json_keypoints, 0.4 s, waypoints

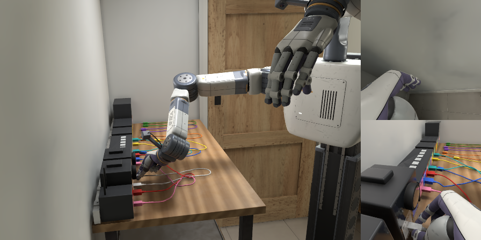R 586 -418 38, 51 -35 -79, -56 -83 0, 1, tips 15 34 124, 16 55 126, 7 45 63, -10 43 56, -22 42 51. L 601 171 433, 0 0 -100, -100 0 0, 96, tips 15 12 123, 21 -106 124, 4 -106 125, -13 -107 122, -28 -104 102. Base. Camera 1104 463 551, -61 -74 -29, -77 64 -2
{"right": {"points": [525.1, -376.1, 132.4, 591.7, -408.9, 37.6, 579.9, -426.3, 37.7], "thumb": [14.9, 34.0, 124.0], "index": [16.0, 55.4, 126.1], "middle": [6.7, 44.7, 62.9], "ring": [-9.8, 43.1, 56.0], "little": [-21.8, 41.5, 50.6]}, "left": {"points": [600.4, 171.2, 553.0, 542.5, 171.1, 432.9, 658.5, 171.1, 433.0], "thumb": [15.1, 12.0, 123.1], "index": [21.1, -105.7, 124.2], "middle": [4.0, -106.2, 125.3], "ring": [-12.5, -106.9, 121.5], "little": [-28.1, -104.4, 102.2]}, "base": [0.0, 0.0, 0.000]}

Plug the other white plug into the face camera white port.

{"right": {"points": [523.5, -375.4, 131.7, 591.3, -406.7, 37.0, 577.3, -427.4, 37.1], "thumb": [14.7, 30.3, 124.3], "index": [15.5, 59.0, 126.3], "middle": [6.7, 43.7, 64.1], "ring": [-10.0, 42.5, 55.8], "little": [-21.3, 41.1, 50.9]}, "left": {"points": [601.6, 170.3, 552.6, 543.6, 170.2, 432.6, 659.6, 170.3, 432.5]}, "base": [-0.4, 0.2, 0.000]}
